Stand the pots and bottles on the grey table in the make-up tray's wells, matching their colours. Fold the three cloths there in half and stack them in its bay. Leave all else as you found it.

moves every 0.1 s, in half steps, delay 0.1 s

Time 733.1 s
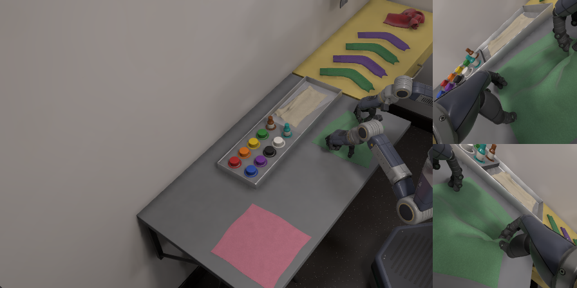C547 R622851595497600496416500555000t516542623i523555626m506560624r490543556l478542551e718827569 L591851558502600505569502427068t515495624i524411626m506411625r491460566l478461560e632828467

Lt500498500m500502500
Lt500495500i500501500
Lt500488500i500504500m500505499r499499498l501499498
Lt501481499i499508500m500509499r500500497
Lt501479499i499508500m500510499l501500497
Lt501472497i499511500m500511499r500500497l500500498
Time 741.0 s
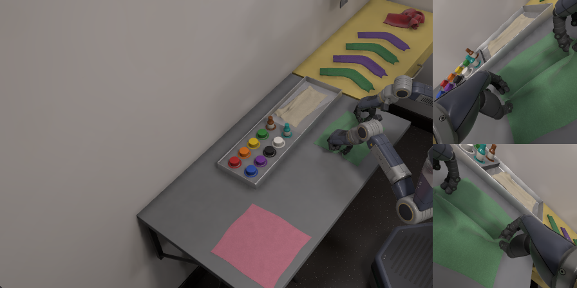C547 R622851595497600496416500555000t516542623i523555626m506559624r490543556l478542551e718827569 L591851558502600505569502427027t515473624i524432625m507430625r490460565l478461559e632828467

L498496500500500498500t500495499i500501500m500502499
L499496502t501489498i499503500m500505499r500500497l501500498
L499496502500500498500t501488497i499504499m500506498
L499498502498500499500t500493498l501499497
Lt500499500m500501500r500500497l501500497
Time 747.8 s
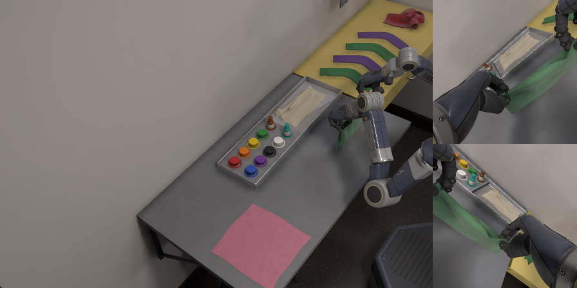C547 R621818597497600496417500556000t516542623i523555626m506559624r490543556l478542551e706817590 L589819559504600503567499426000t517456622i524443626m505448623r490457556l478459551e607817477

R502482500 L502482500
R500486500 L500486498
R500490500 L500490498500502502500
R502492500 L502492500
R501494498500502500500 L502494500
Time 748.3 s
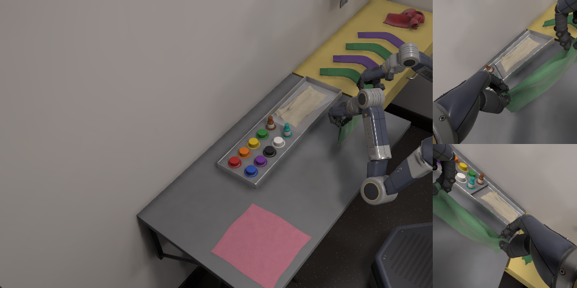C547 R621815597497600496417500556000t516542623i523555626m506559624r490543556l478542551e704815592 L589815559504600503567500426000t517456622i524443626m505448623r490457556l478459551e604815479

hold
R502498500500500500500
R502500500
hold
hold
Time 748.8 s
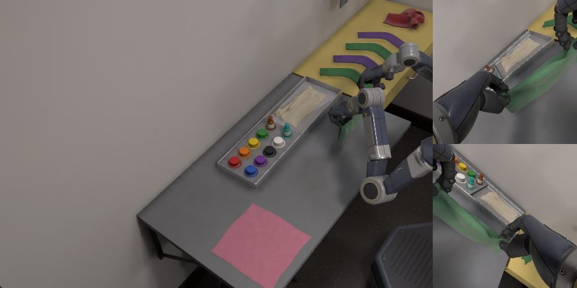C547 R621814597497600496417500556000t516542623i523555626m506559624r490543556l478542551e703814592 L589815560504600503567500426000t517456622i524443626m505448623r490457556l478459551e604815479

hold
hold
hold
hold
hold
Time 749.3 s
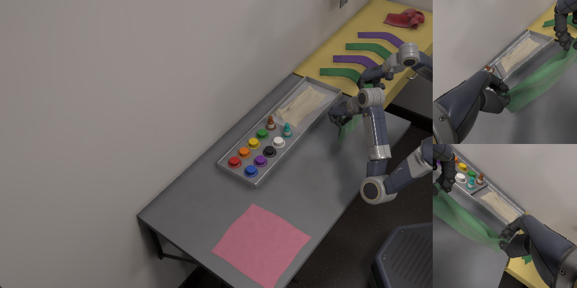C547 R621814597497600496417500556000t516542623i523555626m506559624r490543556l478542551e703814592 L589815560504600503567500426000t517456622i524443626m505448623r490457556l478459551e604815479

hold
B506498500
B518495500
B530491500
B539487500
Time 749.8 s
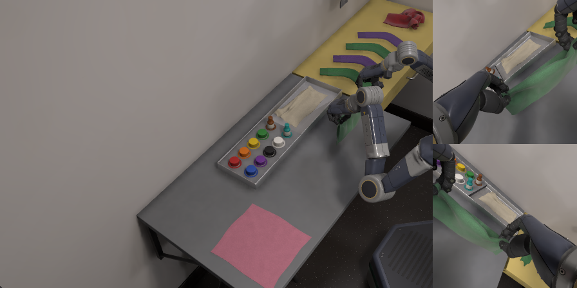C547 R619814600497600496417499556000t516542623i523555626m506559624r490543556l478542551e701814595 L587814563503600504567501426000t517456622i524443626m505448623r490457556l478459551e602815482

B545486500
Ri497484493 B546486500
B542487500
Ri498484493 B534489501
B523493501
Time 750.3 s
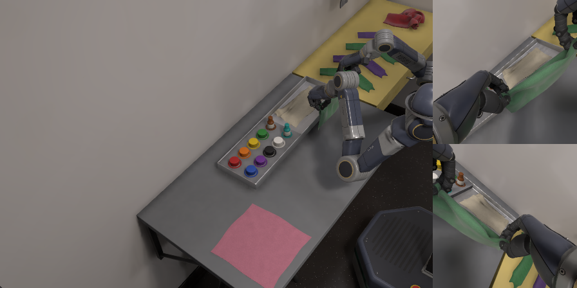C547 R605815623497600495417500556000t515542623i521555626m506559624r490543556l478542551e688814616 L573815586504600503567500426000t517456622i524443626m505448623r490457556l478459551e589815503

B510497500
hold
Rm500491496
hold
hold
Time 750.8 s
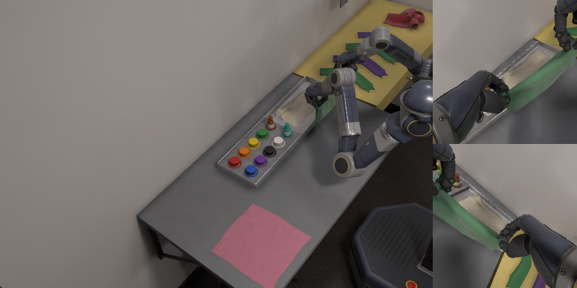C547 R604814625497600496417500556000t515543623i525554626m506559624r490543556l478542551e685814621 L572814588503600504567500426000t517456622i524443626m505448623r490457556l478459551e586815508

hold
hold
hold
hold
hold
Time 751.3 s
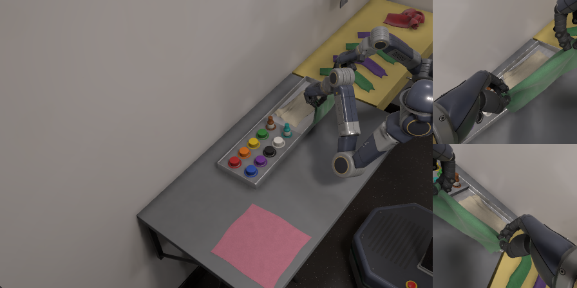C547 R603814626497600496417500556000t515543622i525554626m507559624r490543556l478542551e685814621 L571815588503600503567500426000t517456622i524443626m505448623r490457556l478459551e586815508

hold
hold
hold
hold
hold
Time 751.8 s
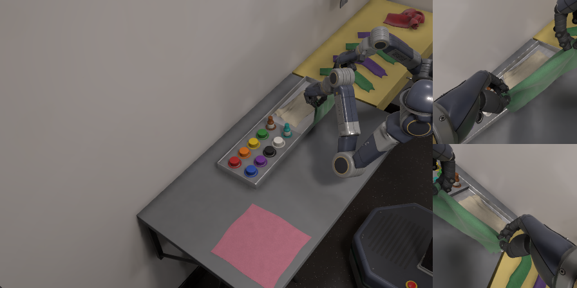C547 R603814626497600496417500556000t515543622i525554626m507559624r490543556l478542551e685814621 L571815588504600503567500426000t517456622i524443626m505448623r490457556l478459551e586815508

R501500498 L502500500
R500504500 L500504500
R500506500 L500506498
R502506500 L500506498
R501506498 L500506498
